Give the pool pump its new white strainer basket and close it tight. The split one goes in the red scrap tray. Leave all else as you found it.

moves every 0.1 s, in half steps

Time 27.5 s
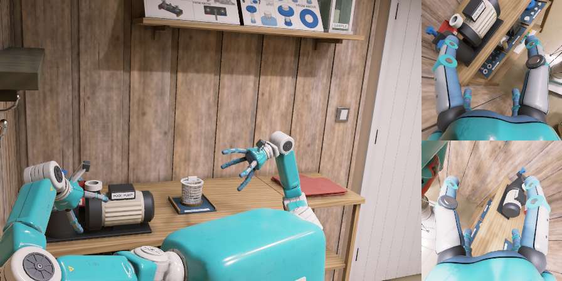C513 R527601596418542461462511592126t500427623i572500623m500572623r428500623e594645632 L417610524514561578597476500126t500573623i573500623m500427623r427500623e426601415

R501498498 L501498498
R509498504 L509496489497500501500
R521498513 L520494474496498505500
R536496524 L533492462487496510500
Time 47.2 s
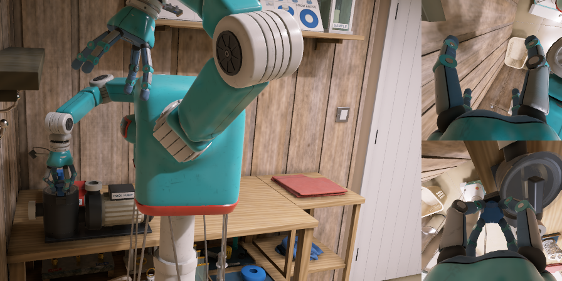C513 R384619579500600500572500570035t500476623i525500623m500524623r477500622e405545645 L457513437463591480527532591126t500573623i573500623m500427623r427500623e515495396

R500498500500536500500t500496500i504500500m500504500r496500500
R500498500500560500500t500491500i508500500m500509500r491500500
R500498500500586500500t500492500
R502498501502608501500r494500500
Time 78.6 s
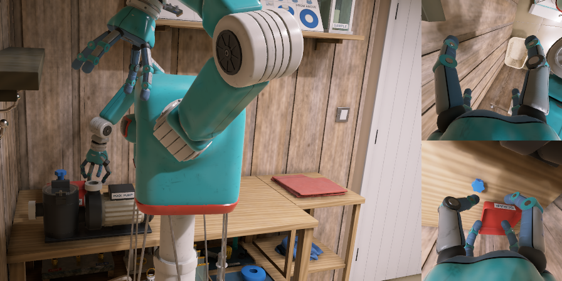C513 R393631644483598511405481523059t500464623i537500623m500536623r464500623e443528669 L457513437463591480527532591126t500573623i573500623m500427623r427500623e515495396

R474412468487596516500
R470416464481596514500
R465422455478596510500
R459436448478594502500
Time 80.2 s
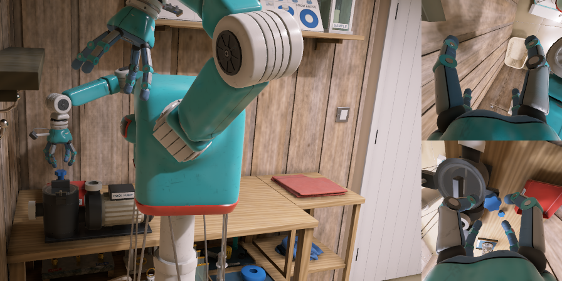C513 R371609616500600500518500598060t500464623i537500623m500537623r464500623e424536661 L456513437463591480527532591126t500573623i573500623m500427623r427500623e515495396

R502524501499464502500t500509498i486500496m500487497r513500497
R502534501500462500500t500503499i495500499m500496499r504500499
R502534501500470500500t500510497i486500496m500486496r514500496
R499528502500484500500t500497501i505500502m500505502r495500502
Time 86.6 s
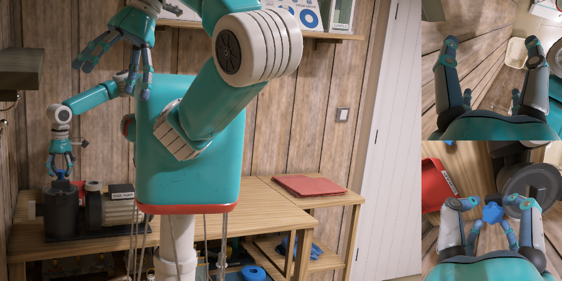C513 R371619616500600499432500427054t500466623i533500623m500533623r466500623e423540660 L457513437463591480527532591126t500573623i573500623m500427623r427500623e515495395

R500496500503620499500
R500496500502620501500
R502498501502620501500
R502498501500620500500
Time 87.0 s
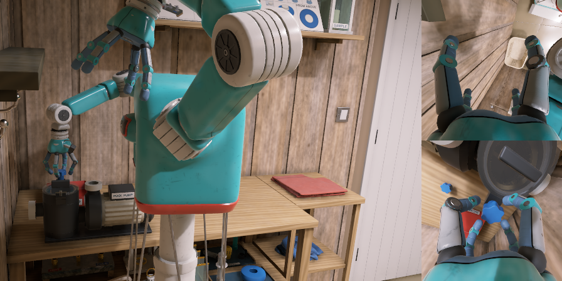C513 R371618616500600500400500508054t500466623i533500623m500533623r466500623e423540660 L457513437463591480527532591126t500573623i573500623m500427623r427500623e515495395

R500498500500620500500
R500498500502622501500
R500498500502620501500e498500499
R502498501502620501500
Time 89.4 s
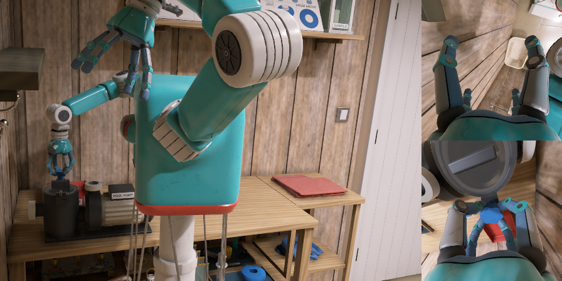C513 R371619616500600500428500569029t500478622i522500622m500521621r478500622e423540660 L456513437463591480527532591126t500573623i573500623m500427623r427500623e515495396

R503494499498388499500
R504494500498388499500m500466476r534500476
R504494500497388501500t500526484i465500475
R504494502497388501500
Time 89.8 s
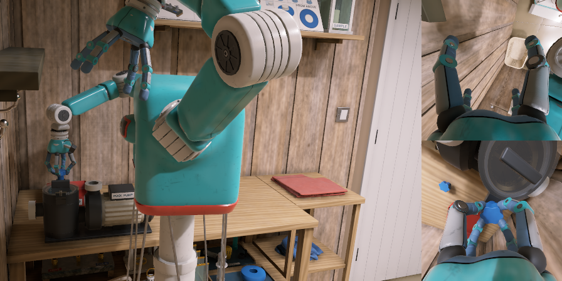C513 R371619616500600499400500493029t500479622i522500622m500521621r479500622e423540661 L456513437463591480527532591126t500573623i573500623m500427623r427500623e515495396

R504494502500388500500
R504494502500388500500e494490498
R504494502500388500500
R504494502500388500500
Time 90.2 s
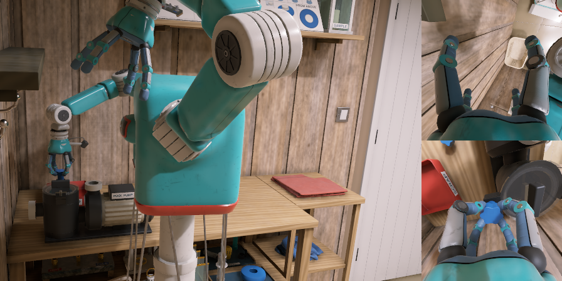C513 R371619616500600500446500416029t500479622i522500622m500521621r479500622e422539660 L456513437463591480527531591126t500573623i573500623m500427623r427500623e515495396

R504494502498388499500
R504494502498388499500
R502494501500388500500
R502494501500388500500
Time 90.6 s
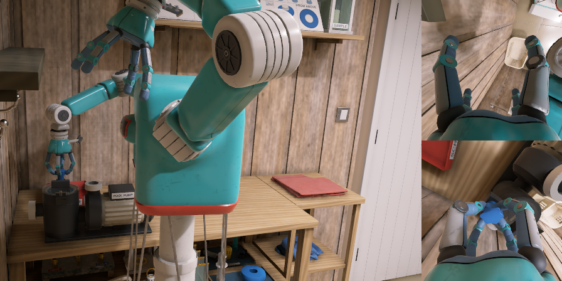C513 R371619616500600500527500404029t500479622i522500622m500521621r479500622e422539660 L456513437463591480527532591126t500573623i573500623m500427623r427500623e515495396

R502494501498388499500
R502494501498388499500
R502494501500388500500
R502494501500388500500e497492501
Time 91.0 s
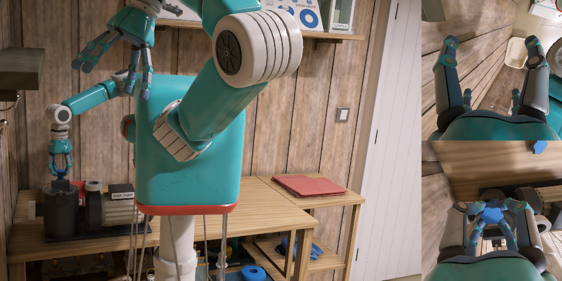C513 R371619616500600501589500455029t500479622i522500622m500521621r479500622e422539660 L456513437463591480527532591126t500573623i573500623m500427623r427500623e515495396

R502494501498388499500
R502494501498388499500
R500494500500396500500
R500494500500434500500
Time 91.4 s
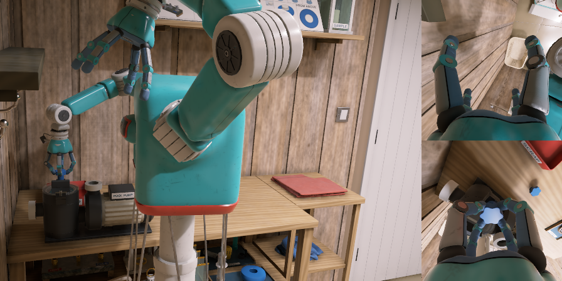C513 R371618616500600501595500530029t500479622i522500622m500521621r479500622e422538660 L457513438463591480527532591126t500573623i573500623m500427623r427500623e515495396

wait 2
R500494500500500500500
hold
Rt500520489i471500483m501473484r528500484
Rt500507497i489500496m500490496r510500496
R500496500500502500500t500499500i501500500m500501500r499500500
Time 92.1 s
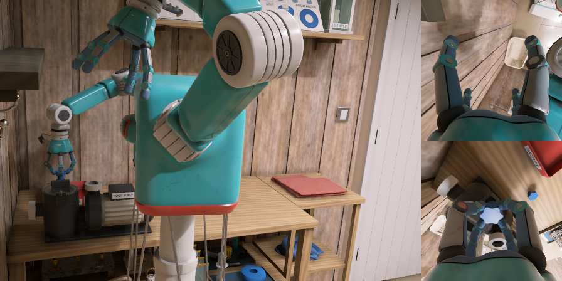C513 R371618616500600501594500534030t500478622i522500622m500521622r478500622e422538660 L457513438463591480527532591126t500573623i573500623m500427623r427500623e515495396

R500496500500506500500t500498500i502500500m500502500r498500500
R500496500500514500500t500497500i503500500m500502500r498500500
R500498500500534500500t500496500i503500500m500503500r497500500
R502498501500560500500t500492500i508500500m500509500r492500500
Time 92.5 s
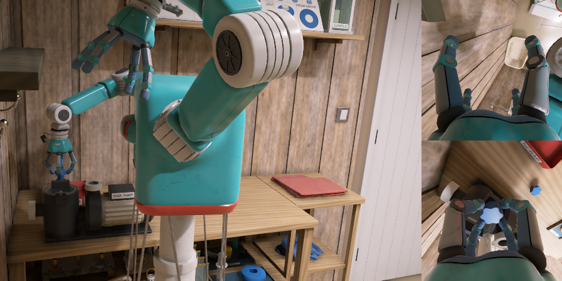C513 R371618616500600500599500516039t500473622i526500623m500526622r474500622e422538660 L457513437463591480527532591126t500573623i573500623m500427623r427500623e515495396

R503498499500588500500i508500500m500511500
R503498499501608498500t500495501r494500501e496500498
R502498501503618499500m500503501
R500498500502620501500r498500501
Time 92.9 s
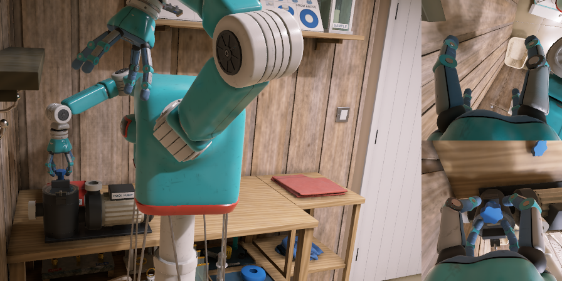C513 R371618616500600501580500440054t500467623i533500623m500535623r467500623e422538660 L457513437463591480527532591126t500573623i573500623m500427623r427500623e515495396

R502500501502620501500t500499500
R502498501500620500500i501500501r499500500
R502498501500620500500e498498499
R500498500500620500500
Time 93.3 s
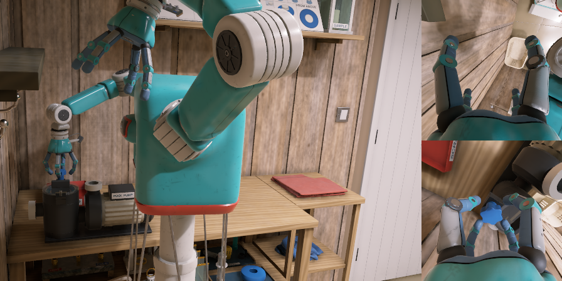C513 R371618616500600500503500400054t500466623i534500623m500534623r467500623e422539660 L457513438463591480527532591126t500573623i573500623m500427623r427500623e515495396

R500496500502620501500
R502498501503620499500
R502498501500620500500
R500498500500620500500
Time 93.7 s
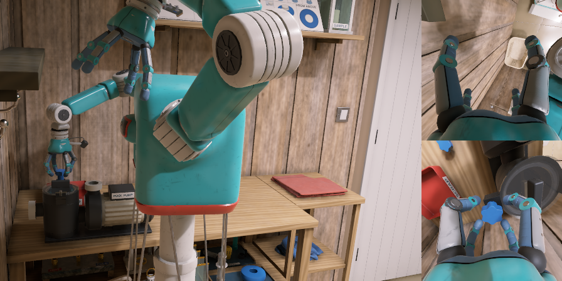C513 R371618616500600499424500435054t500466623i534500624m500534623r466500623e422539660 L457513437463591480527532591126t500573623i573500623m500427623r427500623e515495396

R502498501500620500500
R503498499502620501500e498498499
R500496500502620501500
R500496500500620500500
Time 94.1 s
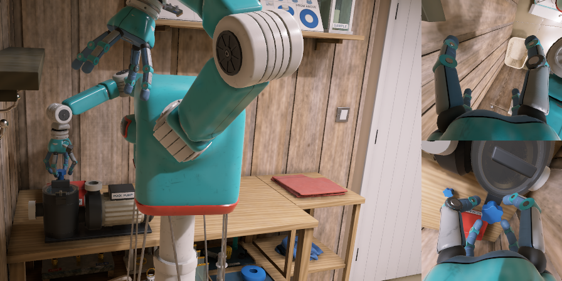C513 R371618616500600500402500519054t500466623i534500624m500534623r466500623e423539660 L457513437463591480527532591126t500573623i573500623m500427623r427500623e515495396

R502498501500620500500
R502498501502620501500
R502498501502620501500
R500498500500620500500e498498499
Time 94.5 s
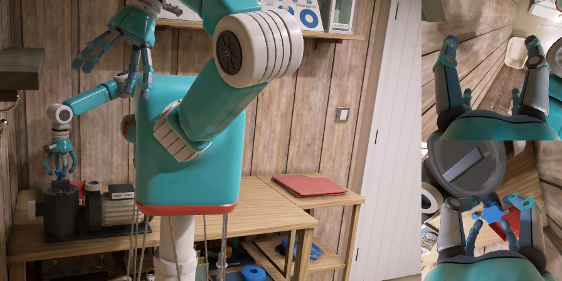C513 R371618616499600500454500589054t500466623i534500624m500534623r466500623e423540661 L457513437463591480527532591126t500573623i573500623m500427623r427500623e515495396

R500498500500620500500
R500496500500612500500
R503498499500570500500
R502498501500526500500
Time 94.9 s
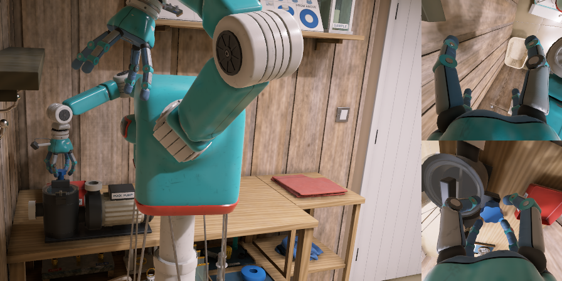C513 R371618616500600500515500599054t500466623i534500624m500534623r466500623e423540661 L457513437463591480527532591126t500573623i573500623m500427623r427500623e515495396

hold
hold
Rt500504500i495500500m500495500r505500500
Rt500512500i487500500m500487500r512500500
Rt500512500i487500500m500487500r512500500
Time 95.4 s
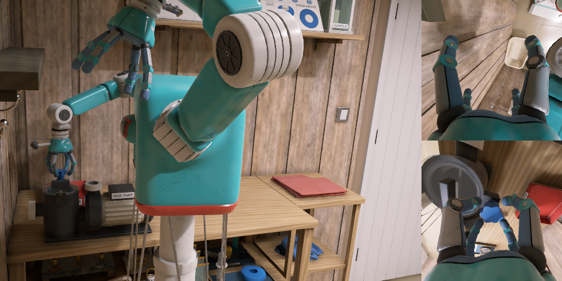C513 R371618616499600500517500599045t500471623i530500624m500529624r471500623e423540661 L457513437463591480527532591126t500573623i573500623m500427623r427500623e515495396

Rt500504499i494500498m500494498r506500498
Rt500513494i480500491m500481491r520500491
Rt500521489i470500482m500472483r529500483
R501496498500496500500t500527484i463500475m500466476r536500476
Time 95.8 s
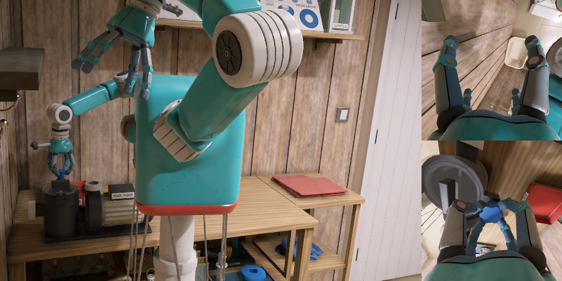C513 R371618616500600500517500599030t500477622i522500622m500520622r478500622e423540661 L456513437463591480527532591126t500573623i573500623m500427623r427500623e515495396

R501496498500474500500t500528483i462500472m500465474r537500473
R501496498500448500500t500527483m500465475r536500474
R501496498500420500500i463500473
R501494498500400500500t500526484m500466476r535500475
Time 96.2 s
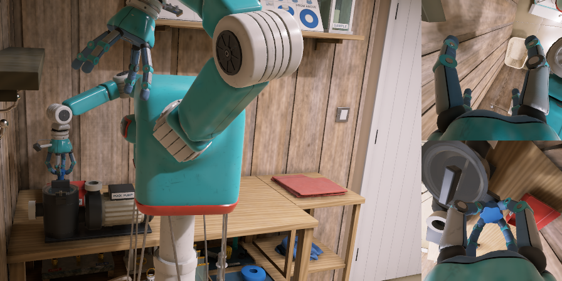C513 R371618616500600500481500598029t500478622i522500622m500520621r479500622e423540661 L456513438463591480527532591126t500573623i573500623m500427623r427500623e515495396

R501494498498390499500
R501496498498388499500
R503496499497388501500e498492499
R503494499497388501500
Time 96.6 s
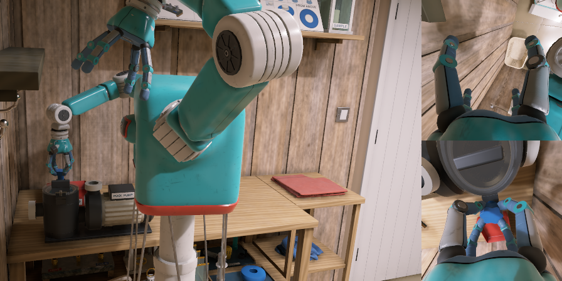C513 R371618616500600499415500553029t500478622i522500622m500520621r479500622e423540661 L456513438463591480527532591126t500573623i573500623m500427623r427500623e515495396

R503494499500388500500
R503496499500388500500
R503496499498388499500
R503494499498388499500
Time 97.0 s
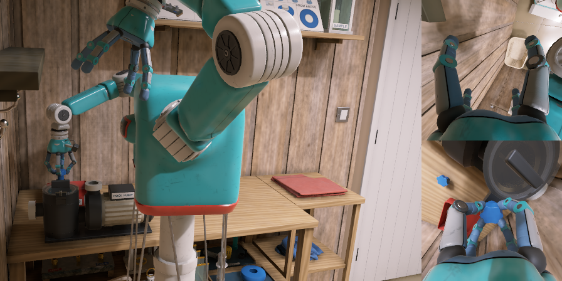C513 R370618616500600499404500472029t500478622i522500622m500520621r479500622e423539660 L456513437463591480527532591126t500573623i573500623m500427623r427500623e515495396

R503494499500388500500
R504496500500388500500
R504494500500388500500e496492498
R504494502498388499500
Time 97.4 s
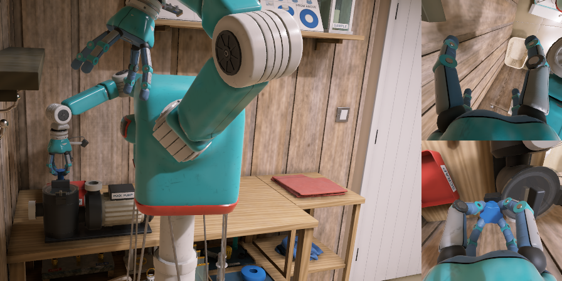C513 R371618616500600500456500410029t500478622i522500622m500520621r479500622e422539660 L456513437463591480527532591126t500573623i573500623m500427623r427500623e515495396

R502496501498388499500
R502494501500388500500
R502494501500388500500
R502496501500388500500
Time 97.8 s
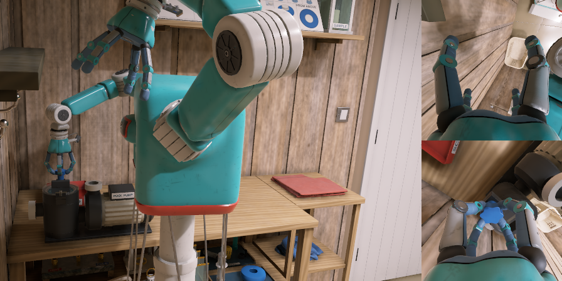C513 R371618616500600500537500407029t500478622i522500622m500520621r479500622e422539660 L456513437463591480527532591126t500573623i573500623m500427623r427500623e515495396

R502494501500390500500
R502494501498390499500
R499496502498388499500e496492500
R499494502500388500500
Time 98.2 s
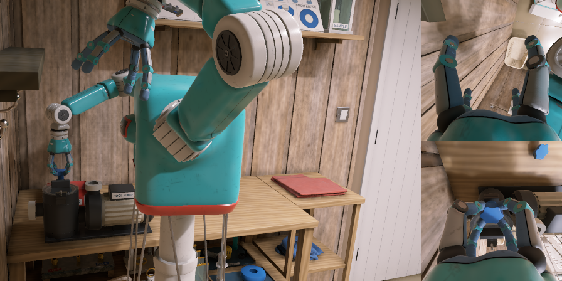C513 R371618616500600500594500465029t500478622i522500622m500520621r479500622e422538660 L457513438463591480527532591126t500573623i573500623m500427623r427500623e515495396

R500494500500388500500
R500496500500394500500
R500494500498434499500
R498494499500476500500
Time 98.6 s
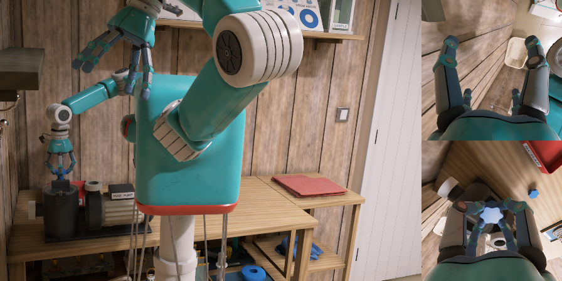C513 R371618616500600501594500533029t500478622i522500622m500520621r479500622e422538660 L457513438463591480527532591126t500573623i573500623m500427623r427500623e515495396

hold
hold
Rt500520489i470499482m501473484r528499483
R498496499500502500500t500507497i489500496m500490496r511500496
R498496499500508500500t500499500i501500500m500501500r499500500
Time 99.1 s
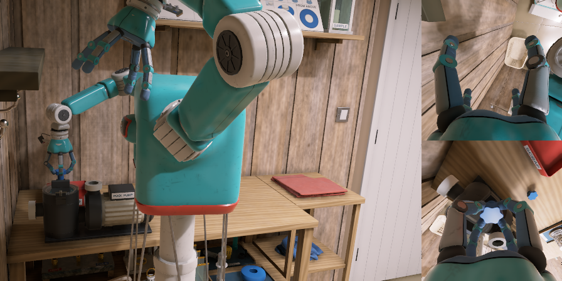C513 R371618616500600501594500534030t500477622i522500623m500521622r478500622e422538660 L457513437463591480527532591126t500573623i573500623m500427623r427500623e515495396

R498496499500516500500t500498500i502500500m500502500r498500500
R498496499500536500500t500497500i503500500m500502500r497500500
R500498500500560500500t500496500i503500500m500503500r497500500
R503498499500586500500t500492500i509500500m500509500r492500500
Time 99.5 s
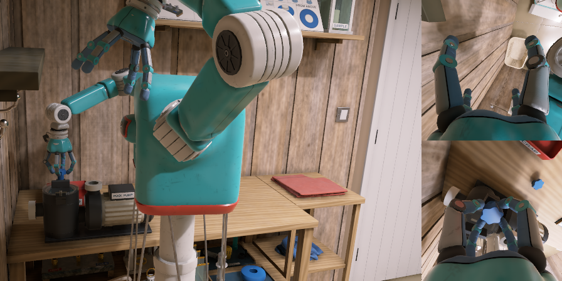C513 R371618616500600500600500501040t500473622i526500623m500526623r474500622e422538660 L457513438463591480527532591126t500573623i573500623m500427623r427500623e515495396

R503498499502608501500t500493501m500510500r492500501
R503498499502618501500m500508500e497498501
R502498501502620501500m500503500
R500498500500622500500t500499500r498500500
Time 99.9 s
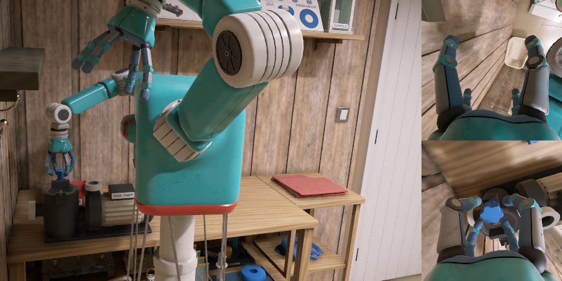C513 R371618616500600501565500424054t500467623i533500623m500534623r468500623e422538660 L457513437463591480527532591126t500573623i573500623m500427623r427500623e515495396

R502498501500620500500t500499500
R502498501500620500500
R502498501503620499500
R500498500503620499500
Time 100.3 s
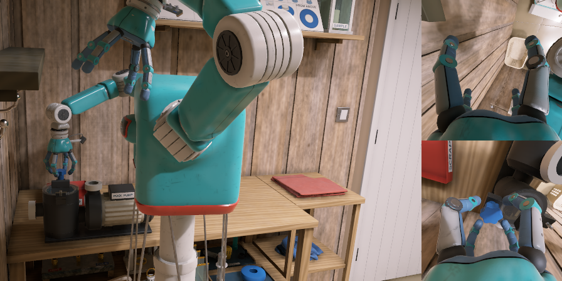C513 R371618616501600500481500402054t500467623i533500623m500534623r467500623e422539660 L457513437463591480527532591126t500573623i573500623m500427623r427500623e515495396

R500498500500620500500e498498499
R502498501500620500500
R502496501502620501500
R502498501502620501500
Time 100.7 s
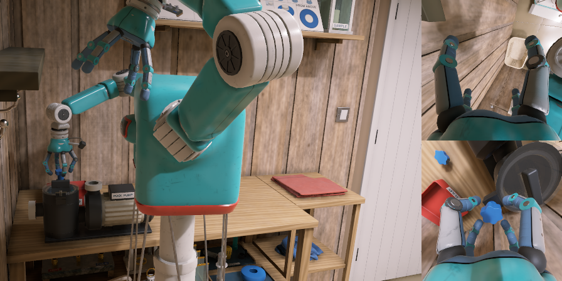C513 R371618616500600500411500454054t500467623i533500623m500534623r467500623e422539660 L457513437463591480527532591126t500573623i573500623m500427623r427500623e515495396

R500498500500620500500
R500498500500620500500
R500498500502620501500e498498499
R502498501502620501500
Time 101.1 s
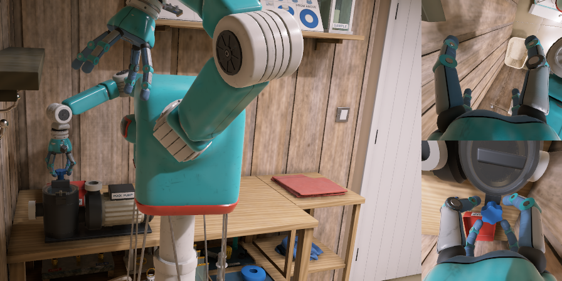C513 R371618616500600500409500540054t500467623i533500623m500534623r467500623e423539660 L457513437463591480527532591126t500573623i573500623m500427623r427500623e515495396

R502496501500620500500
R502498501500620500500
R500498500502620501500
R500498500502620501500
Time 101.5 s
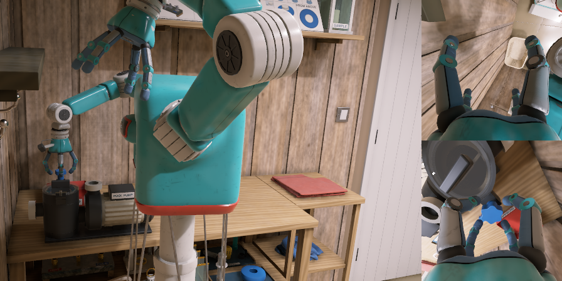C513 R371618616499600500474500597054t500467623i533500623m500534623r467500623e423540661 L457513438463591480527532591126t500573623i573500623m500427623r427500623e515495396

R500498500500612500500
R503498499500572500500e498496499
hold
R500496500500504500500
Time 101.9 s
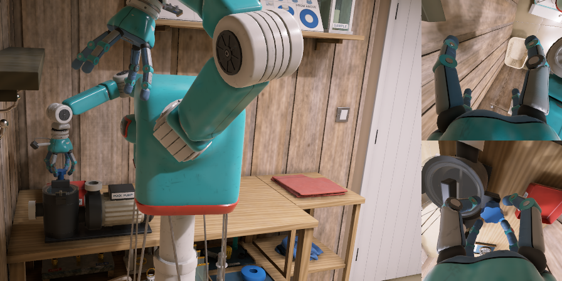C513 R371618616499600500517500599054t500467623i533500623m500534623r467500623e423540661 L457513437463591480527532591126t500573623i573500623m500427623r427500623e515495396

hold
Rt500504500i496500500m500497500r504500500
Rt500512500i489500500m500489500r512500500
Rt500512500i489500500m500489500r512500500
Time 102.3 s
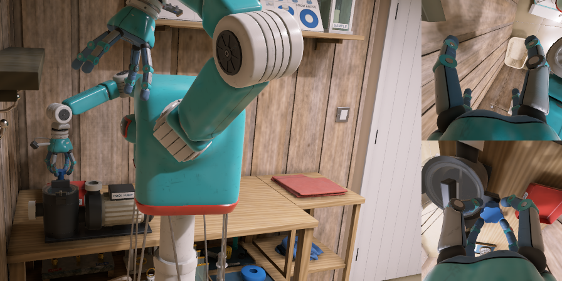C513 R371618616500600500517500599042t500474623i527500623m500529623r473500623e423540661 L457513437463591480527532591126t500573623i573500623m500427623r427500623e515495396

Rt500505500i490500500m500489500r508500500
Rt500504500i495500500m500495500r505500500
Rt500499500i501500500m500498500r501500500
R502498501t500512495i484500493m500486494r516500493
Rt500521489i471500483m500473485r529500483
R502498501500496500500t500519491i473500486m500476487r526500486
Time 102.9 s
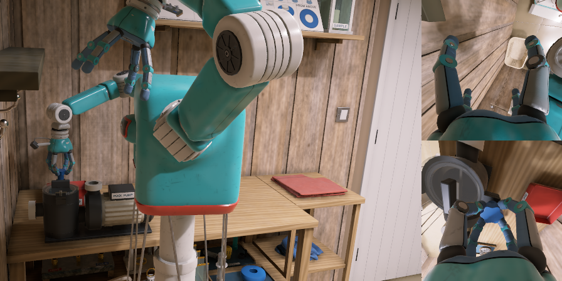C513 R371618616499600500517500599030t500478623i523500623m500522623r478500623e423540661 L457513437463591480527532591126t500573623i573500623m500427623r427500623e515495396

R502496501500474500500t500515493i477500489m500480490r522500489
R500496500500448500500i478500489r521500489
R500496500500420500500i479500490m500481491r521500490
R500496500500400500500t500514493r520500490
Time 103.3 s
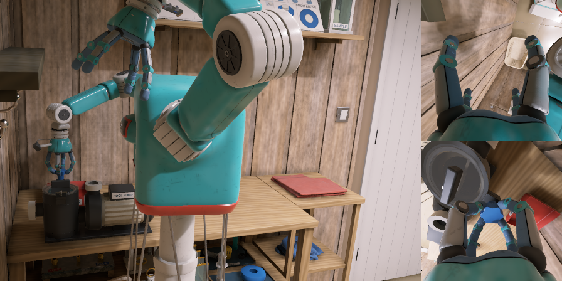C513 R371618616500600500481500598030t500479623i523500623m500522622r478500623e423540661 L457513437463591480527532591126t500573623i573500623m500427623r427500623e515495396

R500496500498390499500m500482491
R500496500498388499500
R500496500497388501500
R501496498497388501500
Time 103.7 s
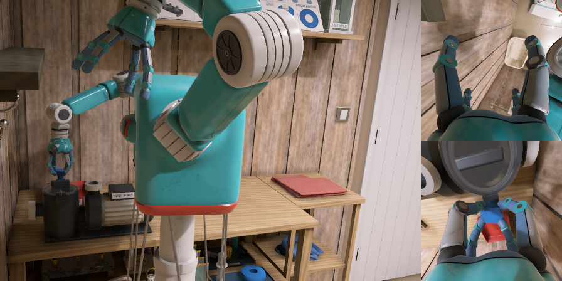C513 R371618616500600499415500553030t500479623i523500623m500522622r478500623e423540661 L457513438463591480527532591126t500573623i573500623m500427623r427500623e515495396

R501496498500388500500e496494498
R501496498500388500500
R501496498498388499500
R501496498498388499500t500515493i478499489m500480490r521499489
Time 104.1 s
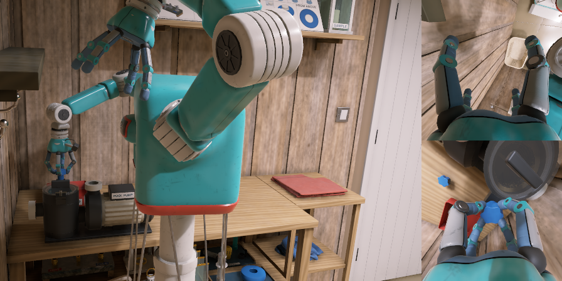C513 R371618616500600500404500472030t500479623i522500623m500522622r478500623e423539660 L456513438463591480527532591126t500573623i573500623m500427623r427500623e515495396

R501496498498388499500t500517492i475499487m500478488r524499487
R501496498498388499500t500519490i473499485m500475486r527499485
R501496498500388500500i472499484m500474485r528499484
R501496498499388502500e496494498
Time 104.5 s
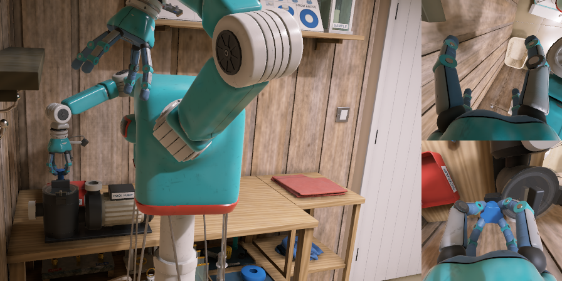C513 R371618616501600500456500410029t500479623i522500623m500521622r479500623e422539660 L456513438463591480527532591126t500573623i573500623m500427623r427500623e515495396

R503496499498388499500
R503496499498388499500
R503496499498388499500t500517492i475499487m500477488r525499487
R503496499500388500500t500519490i472499485m500475486r527499485
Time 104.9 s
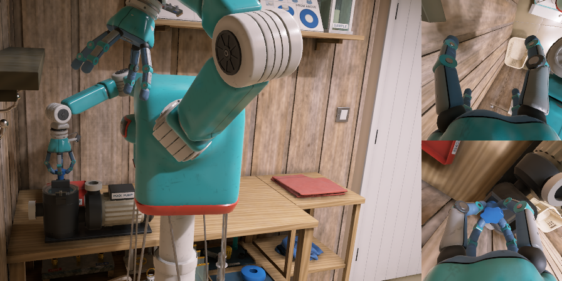C513 R371618616500600500527500404029t500479623i522500623m500521622r479500623e422538660 L456513438463591480527532591126t500573623i573500623m500427623r427500623e515495396

R503496499500388500500r527499485
R503496499498388499500t500517491i476499487m500478488r524499487
R502496501498388499500t500514493i479499489m500481491r521499490e497494501
R502496501498388499500t500516492i476499487m500479489r523499488
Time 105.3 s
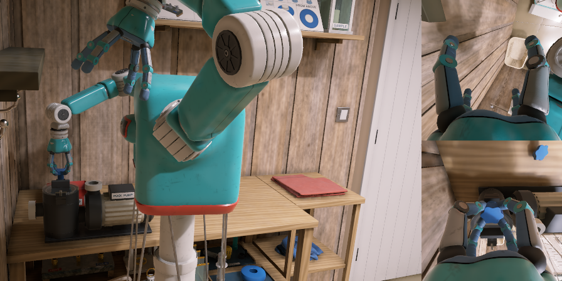C513 R371618616500600500594500465029t500479623i522500623m500522622r478500623e422538660 L456513438463591480527532591126t500573623i573500623m500427623r427500623e515495396

R502496501500388500500t500515493i478499489m500480490r521499489
R502496501500396500500t500514494i479499490m501482491r520499490
R502496501500436500500i479499490r520499490
R500496500500476500500i479499490r520499490
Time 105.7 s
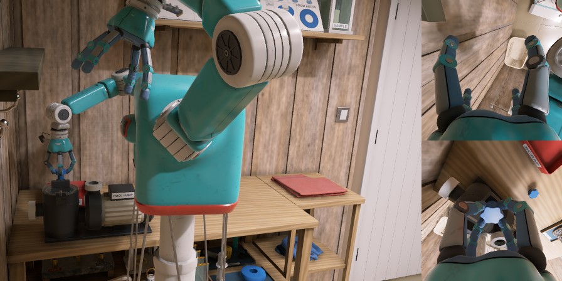C513 R371618616500600501595500533030t500479623i522500623m500522622r478500623e422538660 L456513437463591480527532591126t500573623i573500623m500427623r427500623e515495396

hold
Ri480499490r520499490
Ri480499490m501482491r519499490
Rt500513494i480499491r519499491
Rt500507497i489499496m500491496r510499496
Rt500500501i499500500m500499500r501500500
R502496501500504500500t500498500i501500500m500501500r499500500
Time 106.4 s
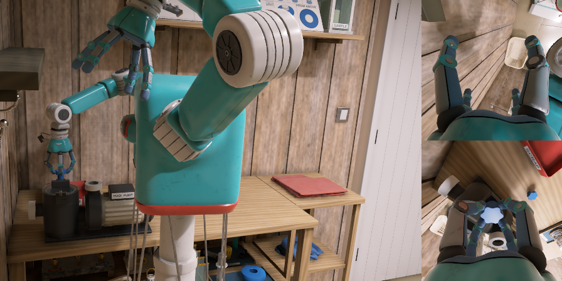C513 R371618616500600501594500535031t500478623i523500623m500523623r477500623e422538660 L457513437463591480527532591126t500573623i573500623m500427623r427500623e515495396

R502498501500510500500t500497500i502500500m500502500r498500500
R500498500500524500500t500497499i503500499m500503499r497500499
R500498500500546500500t500492500i508500500m500508500r492500500
R503498499500572500500t500491500i509500500m500511500r491500500
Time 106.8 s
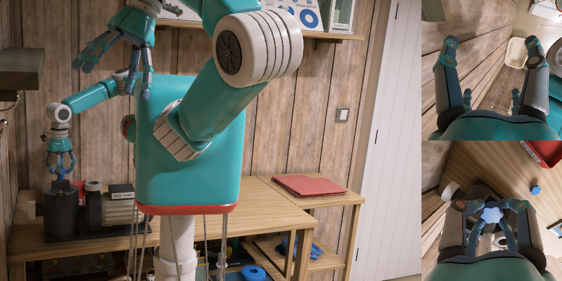C513 R371617616500600501599500516040t500473623i527500623m500527622r474500623e422538660 L457513437463591480527532591126t500573623i573500623m500427623r427500623e515495396

R503498499500598500500m500508500e497500501
R502498501500614500500m500504500
R500498500503620499500
R500498500503620499500
